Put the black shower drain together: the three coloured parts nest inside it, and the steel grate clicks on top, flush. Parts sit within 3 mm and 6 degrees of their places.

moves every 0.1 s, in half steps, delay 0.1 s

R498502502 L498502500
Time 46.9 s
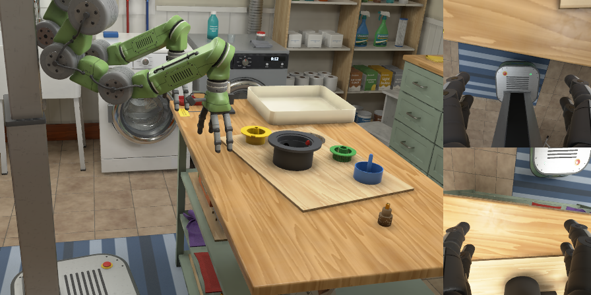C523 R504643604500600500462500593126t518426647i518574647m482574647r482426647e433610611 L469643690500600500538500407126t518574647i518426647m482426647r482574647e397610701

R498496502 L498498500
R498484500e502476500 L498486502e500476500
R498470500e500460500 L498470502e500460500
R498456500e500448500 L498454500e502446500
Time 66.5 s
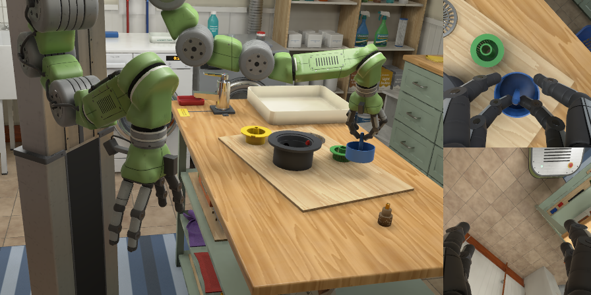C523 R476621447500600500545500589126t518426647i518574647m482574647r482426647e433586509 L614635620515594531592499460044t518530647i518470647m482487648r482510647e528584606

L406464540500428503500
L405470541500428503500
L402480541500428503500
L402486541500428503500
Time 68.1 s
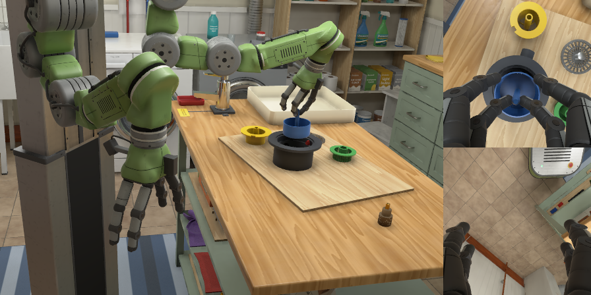C523 R476621447500600500545500589126t518426647i518574647m482574647r482426647e433586508 L567627636477594526574499567044t518530647i518470647m482487648r482510647e507584613

L501508504
hold
hold
hold
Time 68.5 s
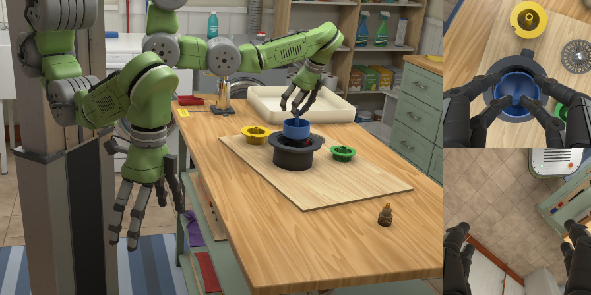C523 R476621447500600500545500589126t518426647i518574647m482574647r482426647e433586508 L567628636477594526574500567044t518530647i518470647m482487648r482510647e507584613

L504516504496498504500
L505528506493498507500
L504544504494500505500
L501556504
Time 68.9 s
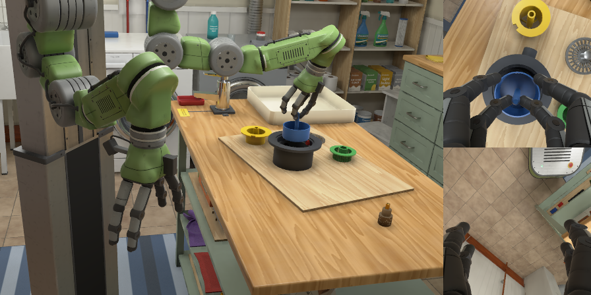C523 R476621447500600500545500589126t518426647i518574647m482574647r482426647e433586508 L567633636474594522574504568044t518530647i518470647m482487648r482510647e509586614

L501562504
L501562504
L500560503
L500556503
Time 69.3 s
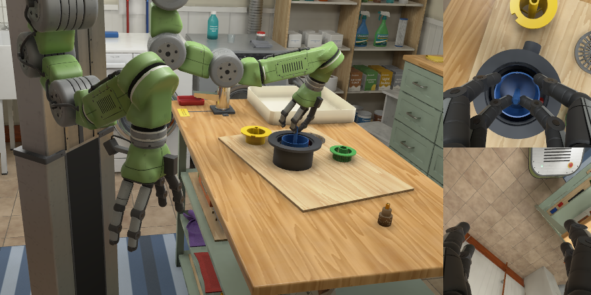C523 R476621447500600500545500589126t518426647i518574647m482574647r482426647e433586508 L567644636474594522574505568044t518530647i518470647m482487648r482510647e509593614

L503542503
L501528504
L501516504
hold
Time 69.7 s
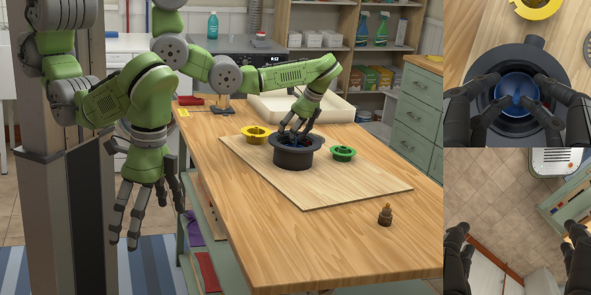C523 R476621447500600500545500589126t518426647i518574647m482574647r482426647e433586508 L567651636474594522574504568044t518530647i518470647m482487648r482510647e508598614

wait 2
Lm500508497r500497499
L501504504m500503499r500499500
L501502504t500501500m500499500r500501500
L501500504t500502500i500498500
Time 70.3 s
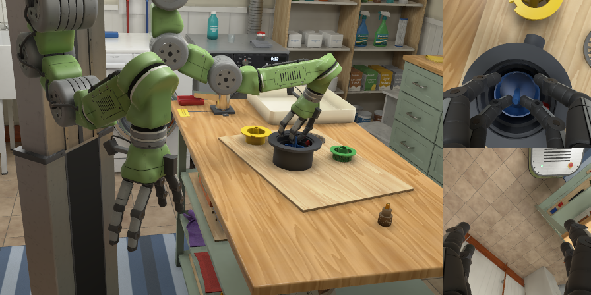C523 R476621447500600500545500589126t518426647i518574647m482574647r482426647e433586508 L567651636474594522574504567044t518530647i518470647m482487648r482511648e508598614

L500494503t500503500i500497500m500498500r500501500
L500484503m500498500r500502500
L500470506t500501500i500499500
L497462511t500498500i500502500m500498499r500502499
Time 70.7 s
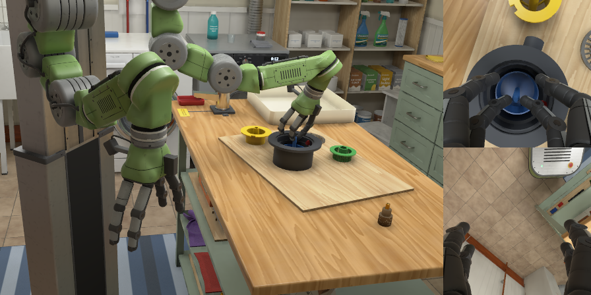C523 R476621447500600500545500589126t518426647i518574647m482574647r482426647e433586508 L567647636474594522574504567049t518533647i518468647m482485648r482513647e508597614

L486462526t500496500i500504500m500494499r500507499
L471470545500500500500t500495500i500505500m500490499r500512499
L456480570499500499500t500496500i500504500m500490499r500512500
L445492588499500496500
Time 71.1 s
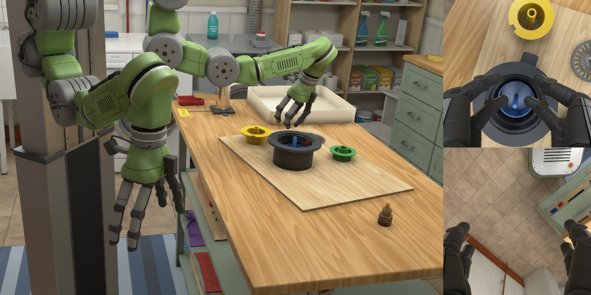C523 R476621446500600500545500589126t518426647i518574647m482574647r482426647e433586508 L561639645475594522574504567040t518528647i518472647m482476647r482523646e504592616

L439504599499500496500m500497500
L436516602500500497500i500501500
L436528599500500497500
L439542594500500497500
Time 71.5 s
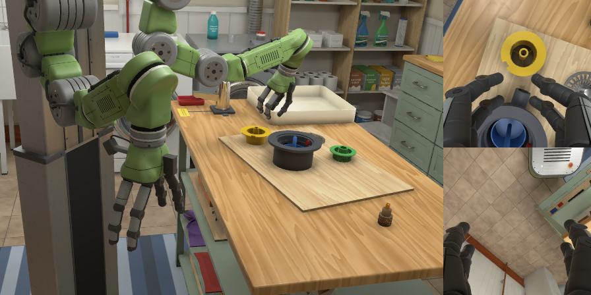C523 R476621447500600500545500589126t518426647i518574647m482574647r482426647e433586508 L549640663478595521574502568037t518527647i518473647m482473647r482526647e497595620

L451554577500500497500
L465562559500500497500
L480562537500500497500
L492558518
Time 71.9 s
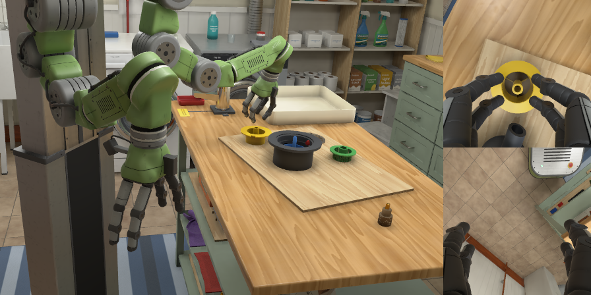C523 R476621447500600500545500589126t518426647i518574647m482574647r482426647e433586508 L539652678481596520574501568037t518527647i518474647m482473647r482526647e491602624

L498548507
L500536503
L501522501
hold
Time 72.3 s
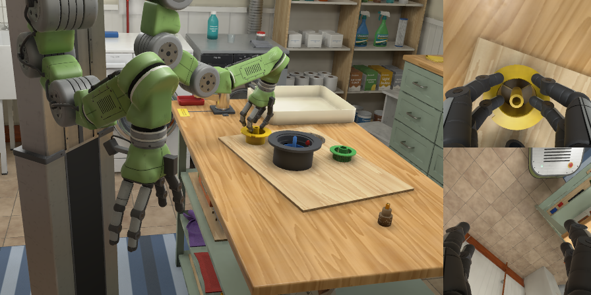C523 R476621447500600500545500589126t518426647i518574647m482574647r482426647e433586508 L539659678481596520574500568037t518527647i518474647m482473647r482526647e491605623

hold
hold
Lm500505501r500495501
hold
Lm500506501r500495501
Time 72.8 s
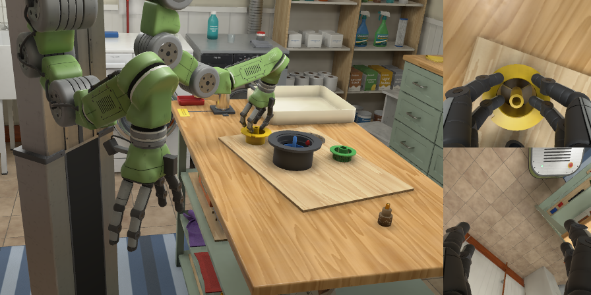C523 R476621447500600500545500589126t518426647i518574647m482574647r482426647e433586508 L539659678481596521574500568037t518527647i518474647m482475647r482525647e491605623

Lm500507500r500493500
Lm500508500r500493500
Lm500508499r500492499
Lm500507499r500493499
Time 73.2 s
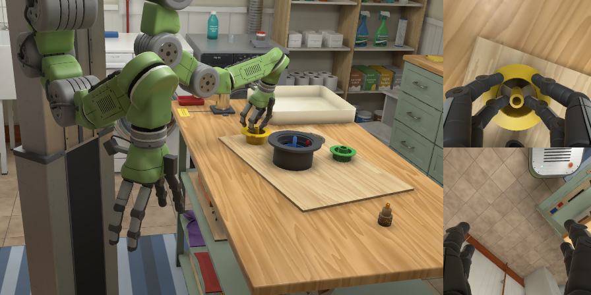C523 R476621447500600500545500589126t518426647i518574647m482574647r482426647e433586508 L539659678481596521574500568037t518527647i518474647m482483648r482517648e491605623

Lm500510497r500491498
Lm500511497r500490498
Lm500511496r500489497
Lm500511496r500489496
hold
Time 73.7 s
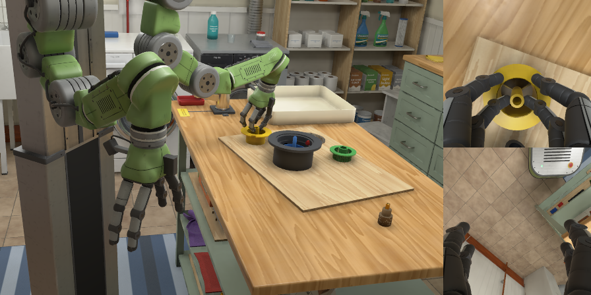C523 R476621447500600500545500589126t518426647i518574647m482574647r482426647e433586508 L539659678481596521574500568037t518527647i518474647m482484648r482516648e491605623

L501504504r500489496
L501494504
L501482504500498500500
L501466501500486500500
L500454497500470500500
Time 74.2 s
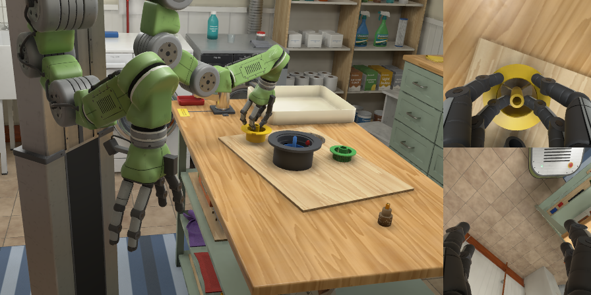C523 R476621447500600500545500589126t518426647i518574647m482574647r482426647e433586508 L539654678480596520571500571037t518527647i518474647m482484648r482516648e491603624

L505450490500456500500
L511450482499444501500
L517450474497438500500
L523454466499434499500
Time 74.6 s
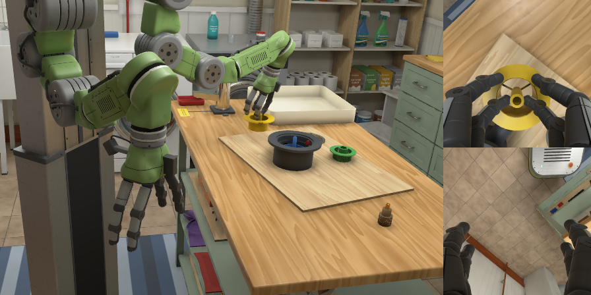C523 R476621447500600500545500589126t518426647i518574647m482574647r482426647e433586508 L540642674475596511539500592037t518527647i518474647m482484648r482516648e496597626

L526462460500432500500
L529466455499432501500
L532472452499432501500
L532478449499432501500
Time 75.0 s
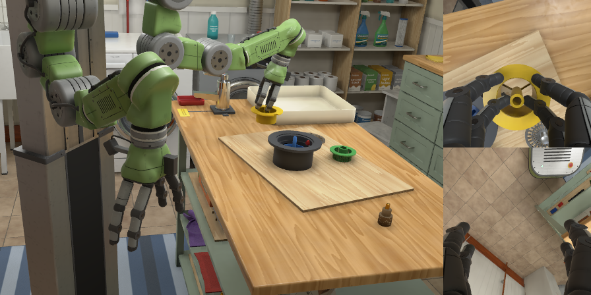C523 R476621447500600500545500589126t518426647i518574647m482574647r482426647e433586508 L545634664473596500497499600037t518527647i518474647m482484648r482516648e499588627

L533484448499432499500
L538488446499432499500
L539494448497432500500
L541496447497432500500
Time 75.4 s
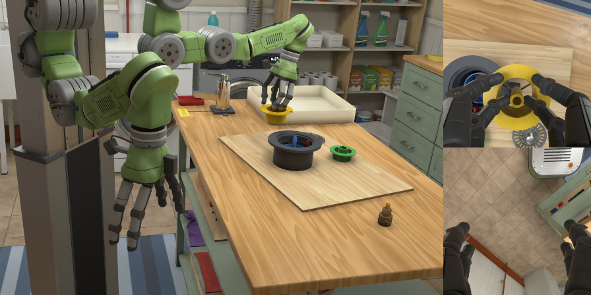C523 R476621447500600500545500589126t518426647i518574647m482574647r482426647e433586508 L554630650477596485444500583037t518527647i518474647m482484648r482516648e502579626

L541500447499432499500
L541502447500432500500
L539504451500436500500
L537506455499440499500e490524471
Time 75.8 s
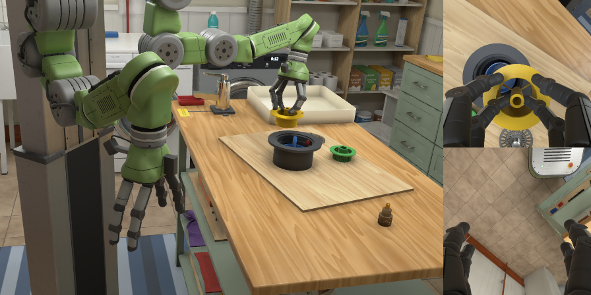C523 R476621447500600500545500589126t518426647i518574647m482574647r482426647e433586508 L562629638487596476411499546037t518527647i518474647m482484648r482516648e503582624

Re512500475 L531508463499448499500e488524473
L525508471499458499500e488520475
Re512498475 L518506481499470499500e490514477
L512506489500480500500
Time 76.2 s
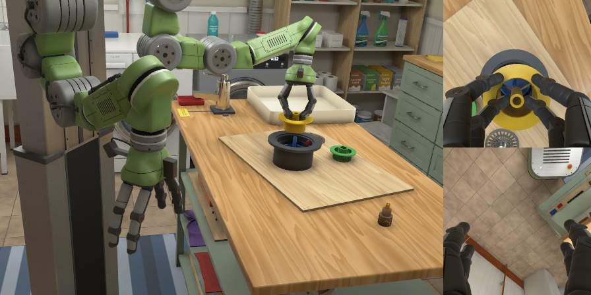C523 R476622447499600501545499589126t518426647i518574647m482574647r482426647e433586509 L568630631495596473402500519037t518527647i518474647m482484648r482516648e502586622

L507504496500490500500
hold
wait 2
L501504504
L501506504
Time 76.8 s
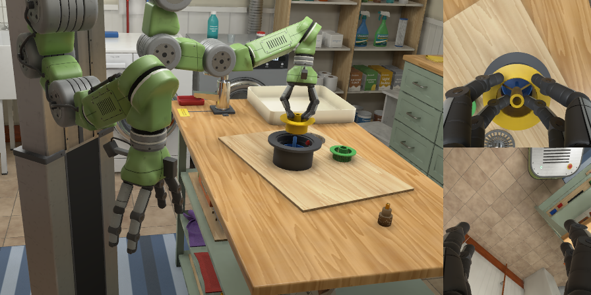C523 R476622447499600501545499589126t518426647i518574647m482574647r482426647e433586509 L569630629497596473401500512037t518527647i518474647m482484648r482516648e502588621

L501514504
L500526506e491504484
L500544506e488512484
Re512498475 L501556504e488524484
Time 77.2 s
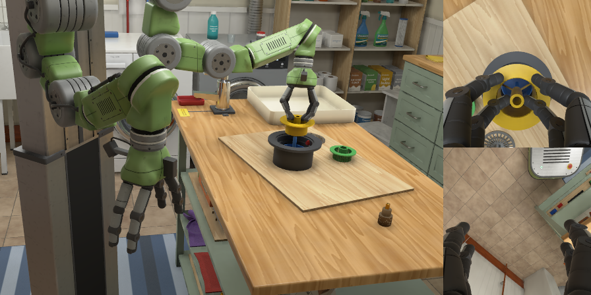C523 R476622447499600501545499589126t518426647i518574647m482574647r482426647e433586509 L569633630497596473401500512037t518527647i518474647m482484648r482516648e502589621

L501562504e489528483
L503560503e488530484
L503558503
L501554504
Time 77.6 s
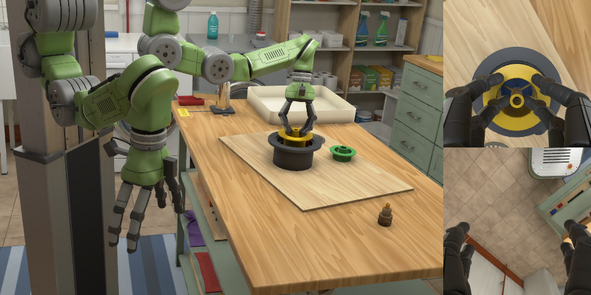C523 R476622447499600501545499589126t518426647i518574647m482574647r482426647e433586509 L569646630496596473401500512037t518527647i518474647m482484648r482516648e501596621

L500542503
L500528503
L501514504
L501506504
